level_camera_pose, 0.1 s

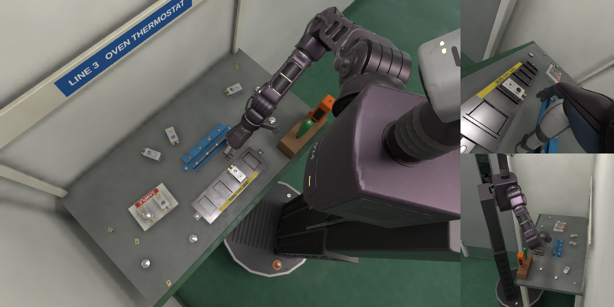R 86 927 331, 0 100 0, -73 0 -68, 81, tips 13 -8 104, 20 87 105, 5 87 105, -8 34 55, -18 33 50. Base. Camera 1824, 6 95 32, 100 -6 0
R521732333500600500427500432081t500500500i500500500m500500500r500500500l500500500 B500500500

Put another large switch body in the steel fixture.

R521731347500600500423500436081t500499501r500500499
